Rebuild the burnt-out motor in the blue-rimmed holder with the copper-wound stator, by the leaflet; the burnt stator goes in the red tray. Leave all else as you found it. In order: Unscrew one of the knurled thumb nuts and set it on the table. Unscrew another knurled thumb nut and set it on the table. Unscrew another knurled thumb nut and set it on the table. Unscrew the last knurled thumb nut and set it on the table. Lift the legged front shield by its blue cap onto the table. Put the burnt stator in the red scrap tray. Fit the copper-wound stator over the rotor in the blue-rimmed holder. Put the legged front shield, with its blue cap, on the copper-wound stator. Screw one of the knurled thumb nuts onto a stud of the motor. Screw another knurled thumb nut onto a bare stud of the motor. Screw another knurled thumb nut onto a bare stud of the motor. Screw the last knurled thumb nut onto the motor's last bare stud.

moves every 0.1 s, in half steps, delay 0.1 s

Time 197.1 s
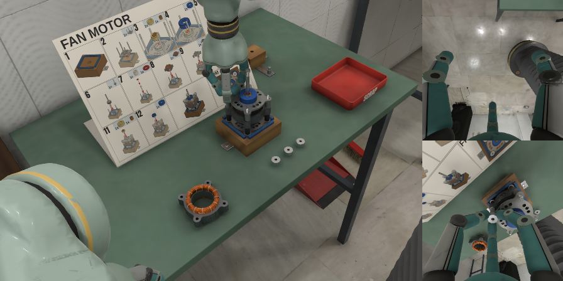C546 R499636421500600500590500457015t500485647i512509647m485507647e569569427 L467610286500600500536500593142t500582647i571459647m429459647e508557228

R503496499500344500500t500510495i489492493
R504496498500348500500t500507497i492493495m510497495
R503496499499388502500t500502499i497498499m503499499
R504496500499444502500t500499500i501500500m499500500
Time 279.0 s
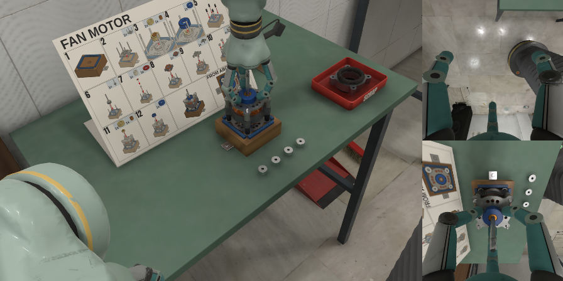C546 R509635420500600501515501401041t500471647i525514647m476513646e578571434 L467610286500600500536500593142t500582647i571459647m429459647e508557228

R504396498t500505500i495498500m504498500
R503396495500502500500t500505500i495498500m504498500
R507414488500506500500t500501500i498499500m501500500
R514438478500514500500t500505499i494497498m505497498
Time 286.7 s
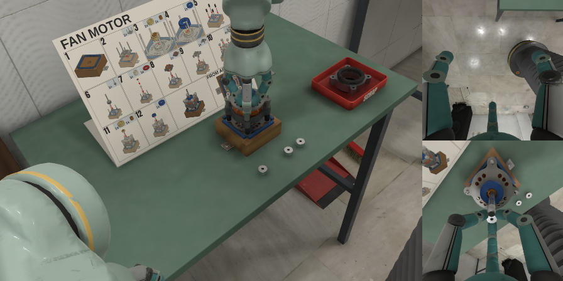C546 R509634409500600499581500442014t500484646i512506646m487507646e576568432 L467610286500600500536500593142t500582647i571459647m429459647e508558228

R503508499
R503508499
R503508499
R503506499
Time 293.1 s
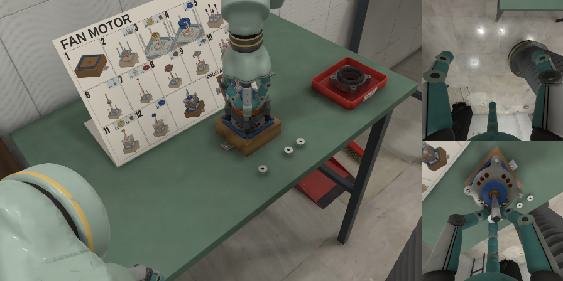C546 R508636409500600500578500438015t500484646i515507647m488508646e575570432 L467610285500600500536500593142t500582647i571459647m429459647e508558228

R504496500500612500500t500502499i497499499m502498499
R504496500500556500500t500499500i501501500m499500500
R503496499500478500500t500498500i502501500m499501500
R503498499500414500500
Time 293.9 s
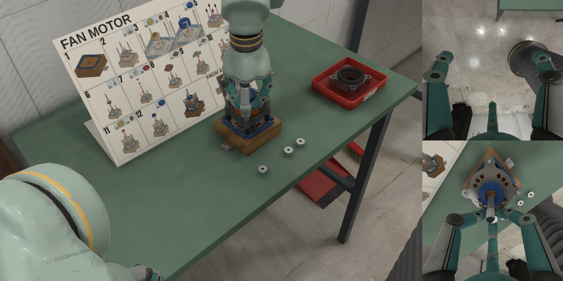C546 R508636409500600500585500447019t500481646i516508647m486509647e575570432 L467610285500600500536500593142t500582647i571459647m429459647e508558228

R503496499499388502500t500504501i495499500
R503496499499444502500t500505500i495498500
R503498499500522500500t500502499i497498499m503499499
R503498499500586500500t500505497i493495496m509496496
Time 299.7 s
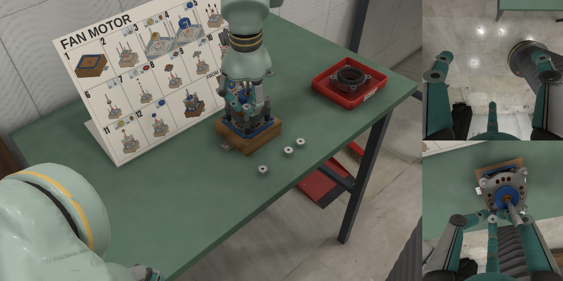C546 R508636409500600499600500497016t500484647i514509647m486508647e575568431 L467610286500600500536500593142t500582647i571459647m429459647e508558228

R504498498500588500500t500506497i494494496m507496496
R504498498500630500500t500509494i490492493m512494493
R503498499500650500500t500511495i487493493m512493493
R503498499500658500500t500511495i486495493m511492493
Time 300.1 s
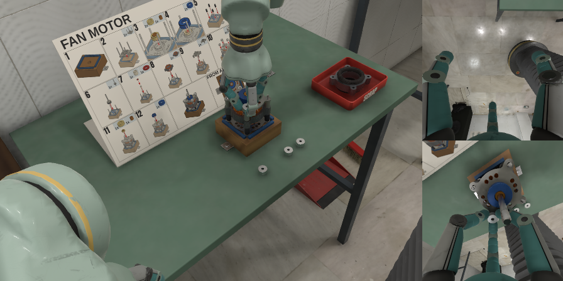C546 R508636409500600500584500446014t500485647i514506647m488508646e576570432 L467610286500600500536500593142t500582647i571459647m429459647e508558228

R503496499500652500500t500508496i489497495m508494495
R504496498500612500500t500502499i497499499m503498499
R504496498500556500500t500499500i501500500m499500500
R503496499500478500500t500498500i502501500m498501500
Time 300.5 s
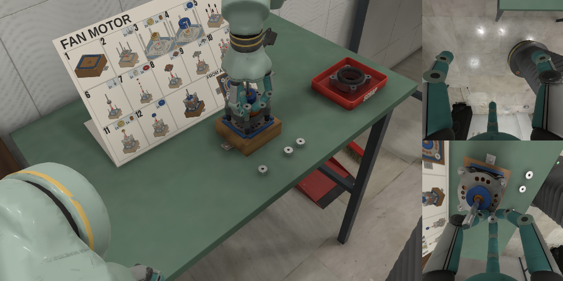C546 R508636409500600500536500407015t500484647i515506647m488509647e576572432 L467610286500600500536500593142t500582647i571459647m429459647e508558228

R503498499500414500500t500498500i502501500
R503498499500370500500
R503498499500350500500
R503498499502342501500
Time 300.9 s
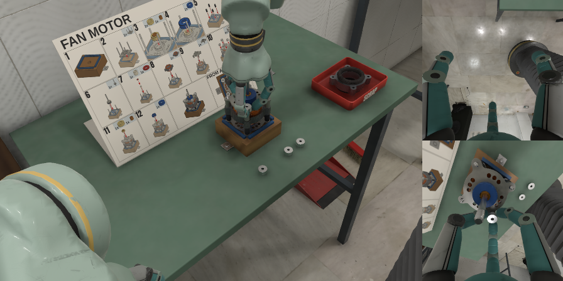C546 R508636409500600500571500430020t500482647i517507647m486509646e576571432 L467610286500600500536500593142t500582647i571459647m429459647e508558228

R503496499499348502500t500505499i494500499m503497500
R503496499499388502500t500506499i494499499
R503498499500444500500t500501500i494499500m504497500
R503498499500522500500t500503498i497498498m504499498
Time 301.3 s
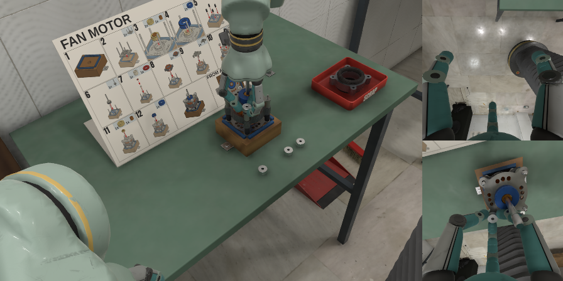C546 R508636409500600499600500497016t500484647i514508647m486507647e576568431 L467610286500600500536500593142t500582647i571459647m429459647e508558228

R503498499500586500500t500507497i493494495m509497495
R503498499500630500500t500511495i488492492m513494492
R503498499500650500500
R503498499500658500500e494514498
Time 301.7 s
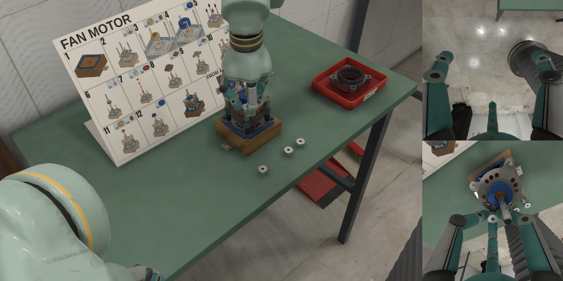C546 R508636409500600500590500456014t500485647i514507646m488507646e576569432 L467610285500600500536500593142t500582647i571459647m429459647e508558228

R504496500500652500500t500507497i491495495m508496496
R504496500500612500500t500502499i497498499m503499499
R504496500500556500500t500499500i501500500m499500500
R503498499500478500500t500498500i502501500m498501500
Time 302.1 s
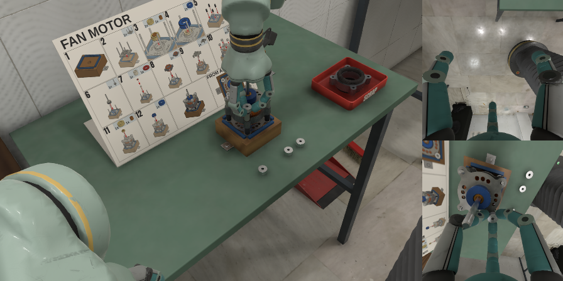C546 R508636409500600500536500407015t500484647i515507647m487508646e576571432 L467610286500600500536500593142t500582647i571459647m429459647e508558228

R503498499500414500500
R503498499500370500500
R503498499500350500500
R503496499500342500500
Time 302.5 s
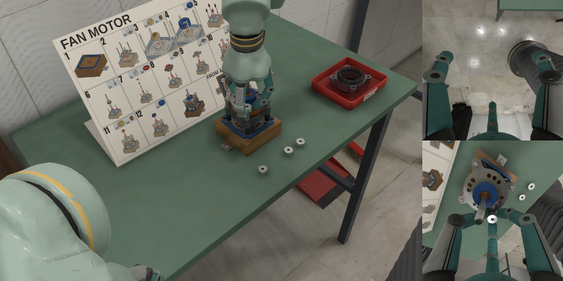C546 R509636409500600500571500430019t500482647i516508646m485508646e576570432 L467610286500600500536500593142t500582647i571459647m429459647e508558228

R503496499500348500500t500505500i496499500m503498500
R503496499500388500500i495499500m504498500
R503498499500444500500t500503500m500501500
R503498499499522502500t500503498i497498498m504498498
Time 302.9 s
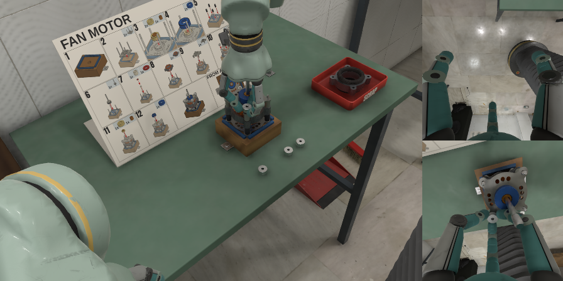C546 R508636409500600500600500500016t500484648i514509647m485508647e575567431 L467610286500600500536500593142t500582647i571459647m429459647e508558228

R503498499500588500500t500507496i493494495m509496495
R503498499500630500500t500510494i489491492m514493492
R503498499500650500500t500510495i488493493m513492493
R503496499500650500500m511492494
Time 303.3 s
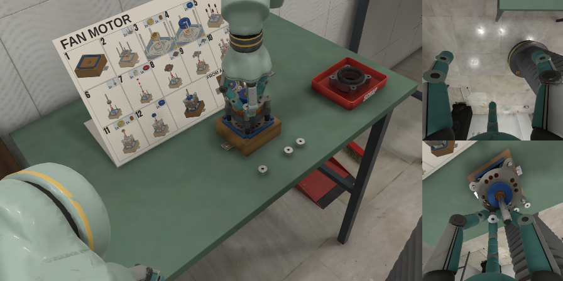C546 R508636409500600500590500456014t500485646i514507646m488508646e575569431 L467610286500600500536500593142t500582647i571459647m429459647e508558228

R503496499500638500500
R503496499500598500500
R503496499500556500500
hold
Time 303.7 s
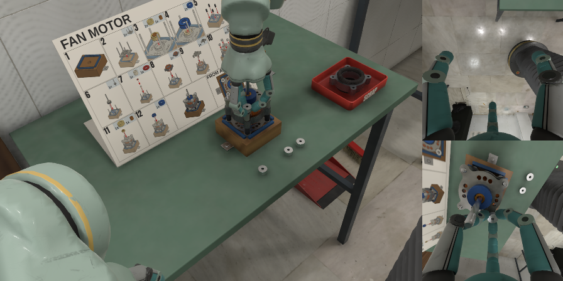C546 R508636409500600500541500409014t500485646i514507646m488508646e576571432 L467610286500600500536500593142t500582647i571459647m429459647e508558228

hold
hold
hold
Rt500507497i491496496m508494496
R503496499500492500500t500502499i497499499m503498499
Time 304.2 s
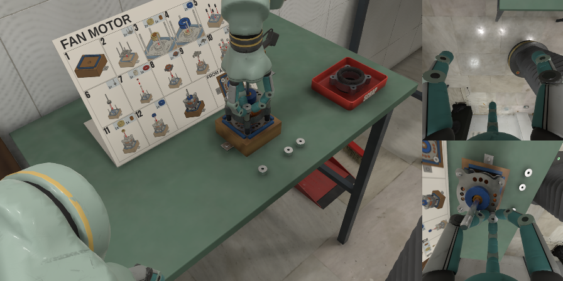C546 R508636409500600500535500406014t500485646i514507646m488508646e576571432 L467610286500600500536500593142t500582647i571459647m429459647e508558228

R503496499500458500500t500499500i501500500m499500500
R503498499500418500500t500498500i502501500m498501500
R503498499500380500500
R503498499500358500500
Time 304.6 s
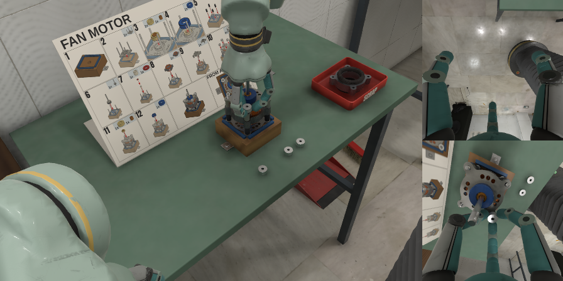C546 R508636409500600500565500424019t500483647i516508647m485509646e575570432 L467610286500600500536500593142t500582647i571459647m429459647e508558228

R503498499500346500500
R503496499501350503500t500505500i496499500m503498500
R503496499499390502500m504497500
R503498499499444502500t500505500i500501500m504497500
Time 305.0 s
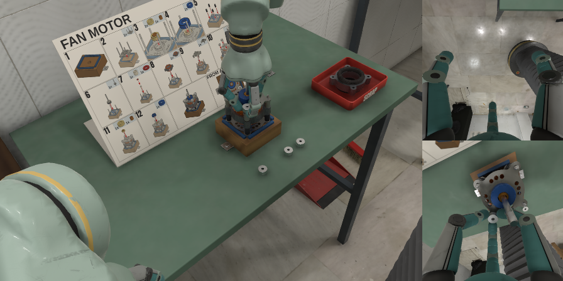C546 R508636409500600500599500485017t500484647i515509647m486508647e575568431 L467610286500600500536500593142t500582647i571459647m429459647e508558228

R503498499500522500500t500503498i497497498m504499498
R503498499500586500500t500506496i493493495m508497495
R503498499500630500500t500507496i491492495m509495494
R503498499500650500500t500508496i490494495m509494495
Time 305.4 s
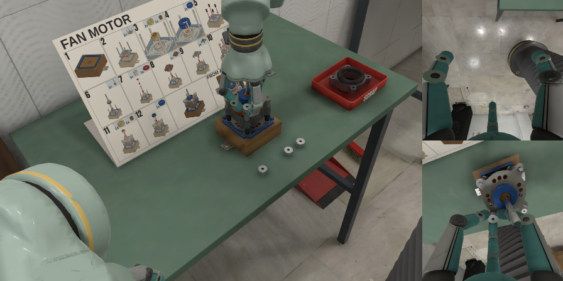C546 R508636409500600499597500475015t500485647i515508646m488509646e575568431 L467610286500600500536500593142t500582647i571459647m429459647e508558228

R503496499500658500500t500509496i488494495m509492495
R503496499500652500500t500507497i491496496m507494496
R503496499500612500500t500502499i497499499m502498499
R504498500500556500500t500499500i501500500m499501500
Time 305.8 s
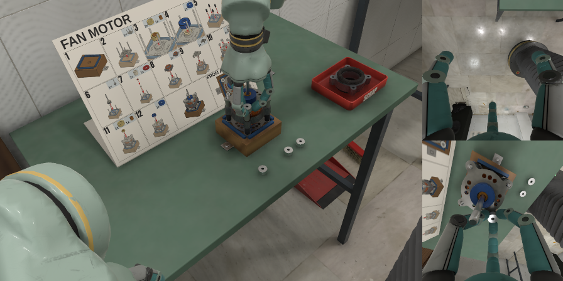C546 R508636409500600500546500411015t500485647i515507646m488508646e576571432 L467610286500600500536500593142t500582647i571459647m429459647e508558228

R503498499500478500500t500498500i502501500m498501500
R503498499500414500500
R503498499500370500500
R503496499500350500500
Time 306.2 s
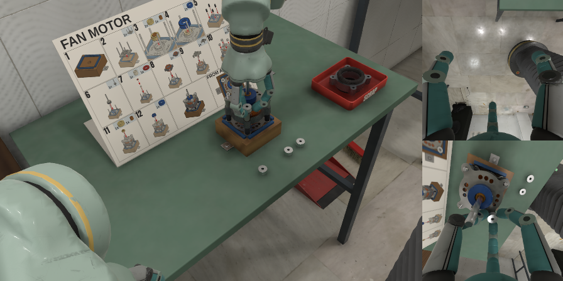C546 R508636409500600500556500417019t500483647i516508647m486509646e576571432 L467610286500600500536500593142t500582647i571459647m429459647e508558228

R503498499500342500500i499500500
R503496499500348500500t500505500i496499500m503497500
R503498499500388500500i495499500
R503498499500444500500t500501500i499500500m504497500
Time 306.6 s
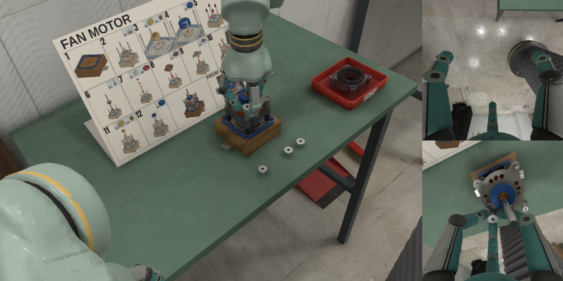C546 R508636409500600500599500485017t500484647i515509647m486508647e575569431 L467610286500600500536500593142t500582647i571459647m429459647e508558228

R503498499500522500500t500504498i496497498m504498498
R503498499500588500500t500508496i493493495m508496495
R503498499500632500500t500511494i488491492m512494492
R503498499500650500500i487493493
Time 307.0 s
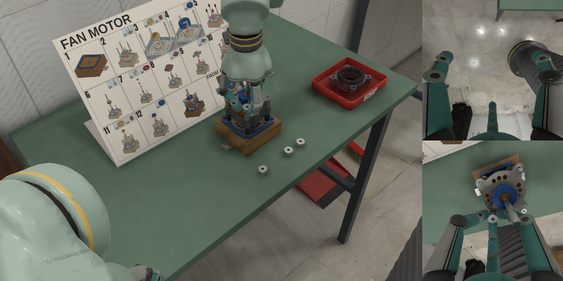C546 R508636409500600500594500465014t500485647i515507646m488509646e575569431 L467610286500600500536500593142t500582647i571459647m429459647e508558228

R503496499500656500500m511492494
R503496499500652500500t500507497i491496496m508494496e494512498
R503496499500612500500t500503499i497498499m503498499
R503496499500556500500t500499500i501500500m499500500
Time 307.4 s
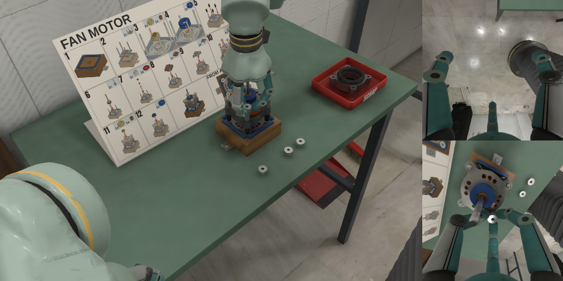C546 R508636409500600499540499408015t500485647i515507647m488509646e576571432 L467610286500600500536500593142t500582647i571459647m429459647e508558228

R503496499500478500500t500498500i502501500m498501500
R503498499500414500500
R503498499502370501500
R503498499502350501500
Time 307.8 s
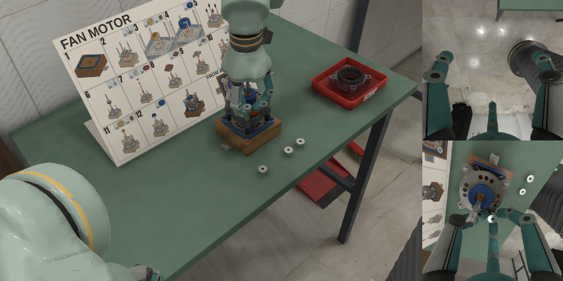C546 R508636409500600499556499417019t500483647i517508647m486510646e576570432 L467610286500600500536500593142t500582647i571459647m429459647e508558228

R503496499501342503500i499500500
R503496499500348500500t500505500i496499500m503497500
R503498499500388500500i495499500m499499500
R503498499500444500500t500501500i495498500
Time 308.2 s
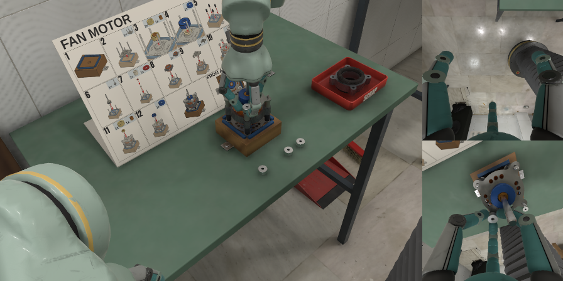C546 R508636409500600500599500485017t500484647i515508647m486509647e576568431 L467610286500600500536500593142t500582647i571459647m429459647e508558228

R504498498500522500500t500503498i498498498m503498498
R504498498500586500500t500507496i495494496m509495496
R504498498500630500500t500511495i490493494m512493495
R504498498500650500500t500509496i490495495m508494496
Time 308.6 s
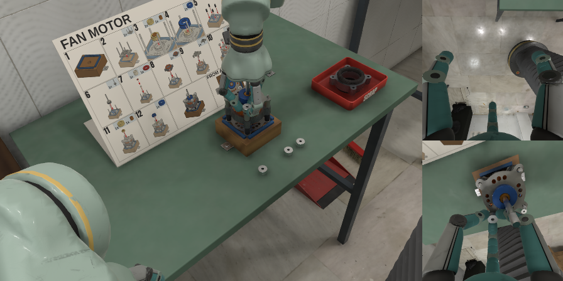C546 R508636409500600500597500474015t500485647i514506646m487508646e575568431 L467610286500600500536500593142t500582647i571459647m429459647e508558228

R503498499500658500500t500510496i488496495m508493496
R503496499498652499500t500508497i491497496m507494497
R503496499500612500500t500503499i497499499m502498499
R504498498500556500500t500499500i501500500m500501500
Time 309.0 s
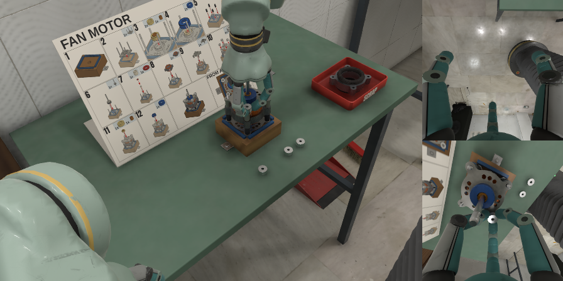C546 R508636409500600500540500408015t500485647i514506647m487508647e576571432 L467610286500600500536500593142t500582647i571459647m429459647e508558228

R501498498500478500500t500498500i502501500m498501500
R503498499500414500500t500498499
R503498499500370500500
R503498499499350502500i501501500
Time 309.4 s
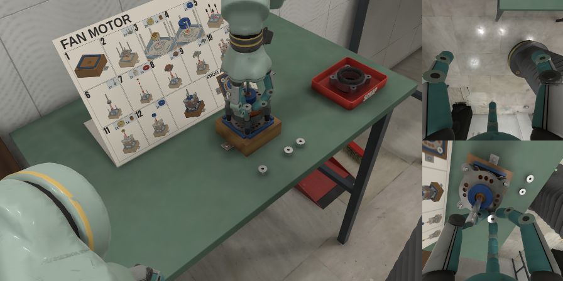C546 R508636409500600500564500423019t500482647i516507647m485509647e575570432 L467610286500600500536500593142t500582647i571459647m429459647e508558228

R503496499499342502500
R503496499499348502500t500504500i495500500m503497500
R503496499502388501500m504497500
R503498499502444501500t500500501i495499500m504497500
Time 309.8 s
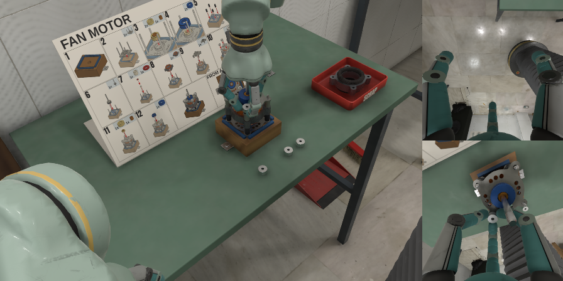C546 R508636409500600499599500485017t500483647i515508647m486508647e576568431 L467610286500600500536500593142t500582647i571459647m429459647e508558228

R503498499500522500500t500502499i497498498m504498498
R503498499500588500500t500506497i493494495m509497495
R502498501500630500500t500510495i488492493m513495493
R502498501500650500500t500510495i487493493m512494493
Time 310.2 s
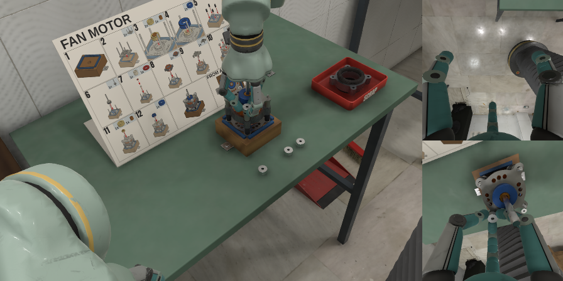C546 R508636409500600500597500474015t500484647i514507647m488507646e576568431 L467610285500600500536500593142t500582647i571459647m429459647e508558228

R503498499500658500500
R503498499500652500500t500507497i490495495m508495495
R504496500500612500500t500502499i497498499m503499499
R504496500500556500500t500499500i501500500m499501500
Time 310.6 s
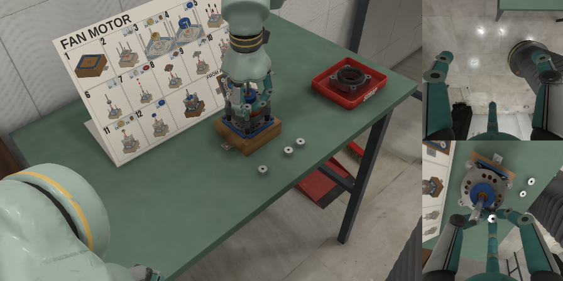C546 R508636409500600500546500411014t500485646i514507647m488507646e576571432 L467610286500600500536500593142t500582647i571459647m429459647e508558228

R503496499500478500500t500498500i502501500m498502500
R503498499500414500500
R503498499500370500500
R503498499500350500500
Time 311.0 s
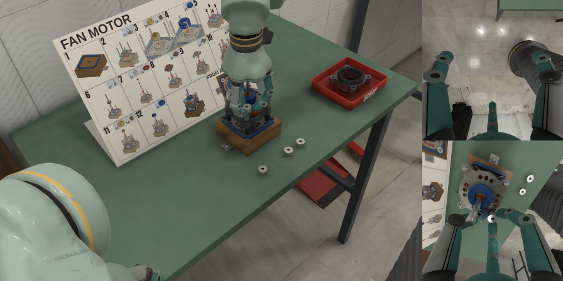C546 R508636409500600500564500423019t500482646i516508647m486509646e575570432 L467610286500600500536500593142t500582647i571459647m429459647e508558228

R503498499500342500500
R503496499499348502500t500504500i495499500m503498500
R503496499499388502500t500505500m503497500
R503498499500444500500t500505500i497500500m499500500
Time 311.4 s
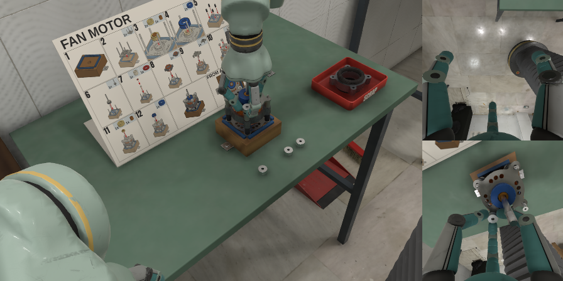C546 R508636409500600500599500485017t500484647i515508647m486508647e575568431 L467610286500600500536500593142t500582647i571459647m429459647e508558228

R503498499500522500500t500502499i496497498m504498498
R503498499500586500500t500506496i492493495m510496495
R503498499500630500500t500509494i488490492m514493492
R503498499500650500500t500509495i488492492m512493493
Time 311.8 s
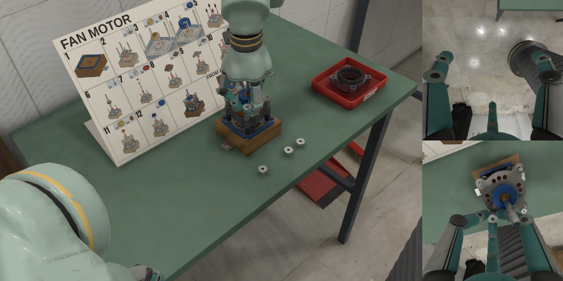C546 R508636409500600499597500475015t500485646i514507647m487508646e575568431 L467610286500600500536500593142t500582647i571459647m429459647e508558228

R503496499500650500500
R503496499500638500500m510493494e492512497
R503496499500598500500
R503496499500556500500
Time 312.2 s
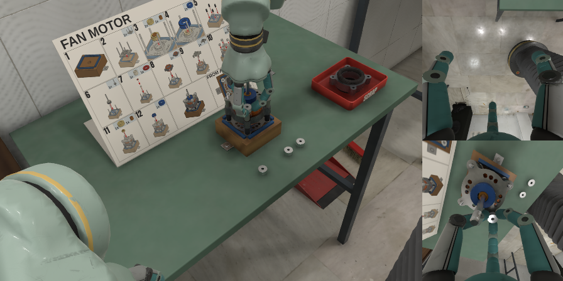C546 R508636409500600500550500413014t500485646i514507646m488508646e576571432 L467610286500600500536500593142t500582647i571459647m429459647e508558228

R503496499500524500500
hold
Ri487494494
hold
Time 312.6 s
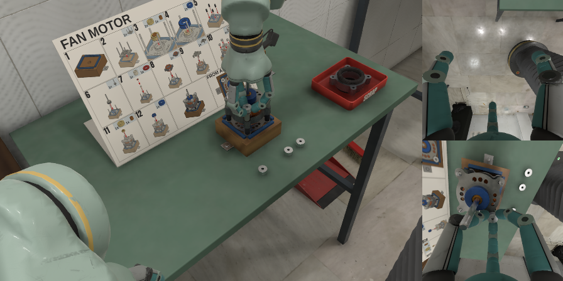C546 R508636409500600500535500406014t500485646i514507646m488508646e576571432 L467610286500600500536500593142t500582647i571459647m429459647e508558228

Rt500507497i490496495m508494496
Rt500502499i497498498m503498499
R503496499500492500500t500499500i501500500m499500500
R503496499500458500500t500498500i501500500m499501500
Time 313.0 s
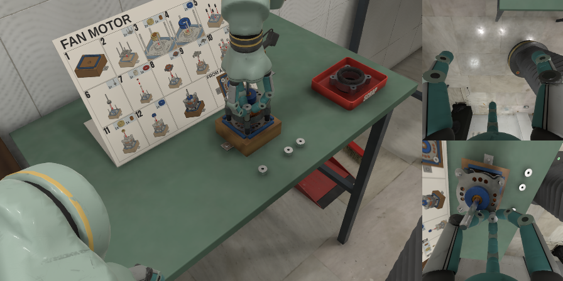C546 R508636409500600500535500406016t500484646i515507647m487508646e576571432 L467610286500600500536500593142t500582647i571459647m429459647e508558228

R503498499500418500500
R503498499500380500500
R503498499500358500500
R503496499501346503500
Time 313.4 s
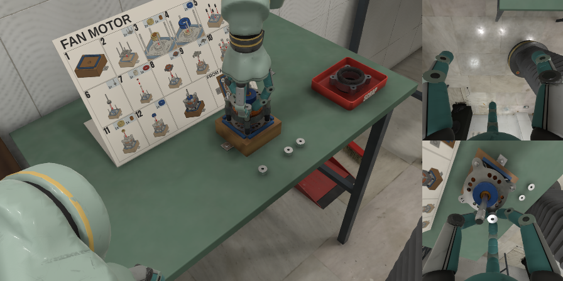C546 R508636409500600500579500438018t500482646i516508647m486509646e575569431 L467610286500600500536500593142t500582647i571459647m429459647e508558228

R503496499499350502500t500504500i495499499m502498500
R503498499499390502500i499501499m499499500
R503498499500444500500t500502500m499500500
R503498499500522500500t500502499i496495498m505498498
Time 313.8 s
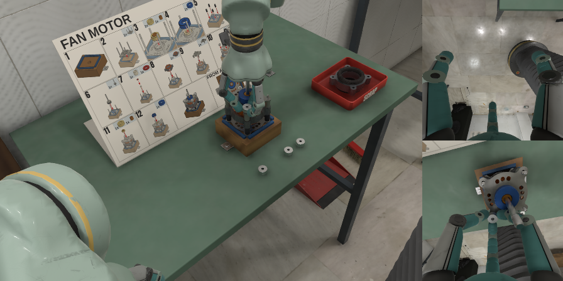C546 R508636409500600499600500497017t500484647i514510647m486508647e576568431 L467610286500600500536500593142t500582647i571459647m429459647e508558228

R503498499500586500500t500506497i491492496m509495496
R503498499500630500500t500506496i491492495m509494495
R503496499500650500500t500507496i490493494m509494495
R503498499500658500500t500508496i488494494m509493495
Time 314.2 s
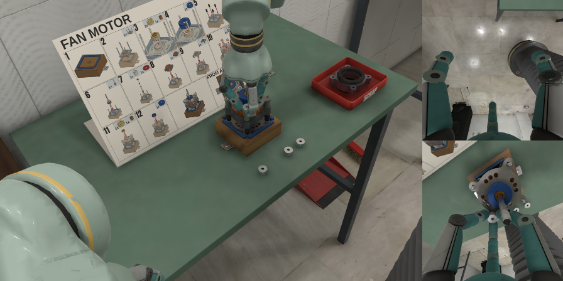C546 R509636409500600499590500456014t500484646i514507646m488508646e576568431 L467610286500600500536500593142t500582647i571459647m429459647e508558228

R503496499500652500500t500507497i491495495m507494496
R503496499500612500500t500502499i497498499m502498499
R503496499500556500500t500499500i501500500m499500500
R503496499500478500500t500499500i501501500m499501500
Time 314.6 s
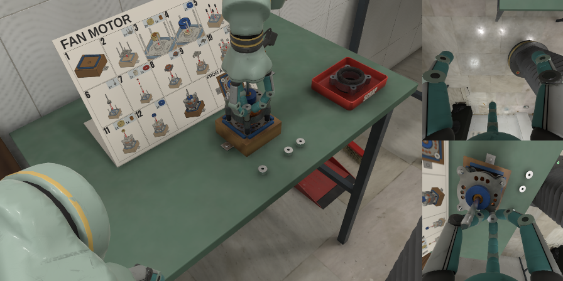C546 R508636409500600500533500406016t500483646i515507646m487509646e576571432 L467610286500600500536500593142t500582647i571459647m429459647e508558228

R503498499500414500500
R503498499500370500500
R503498499500350500500
R503498499500342500500
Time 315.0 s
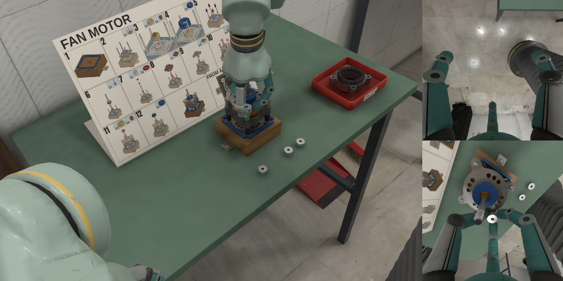C546 R508636409500600499578500438018t500482646i515508646m486509646e576570432 L467610286500600500536500593142t500582647i571459647m429459647e508558228

R503496499502348501500t500499500i497499500m498500500
R503496499500388500500i496498500
R503498499500444500500t500503499i496498498m503497499
R501498498499522502500t500507497i493495495m508495496
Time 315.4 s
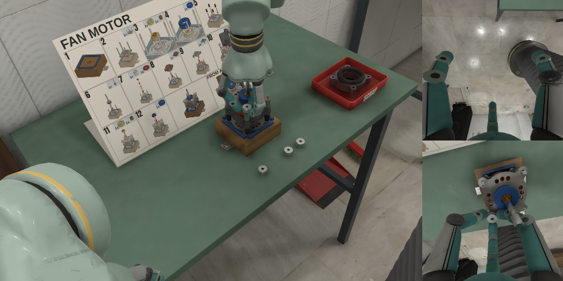C546 R509636409500600500600500499018t500482646i513509647m486509646e575568431 L467610286500600500536500593142t500582647i571459647m429459647e508558228

R501498498500586500500i493495495m508495496
R501496498500630500500
R501496498500650500500i492496496m505495497
R503496499500658500500t500506498i491496496m506494497
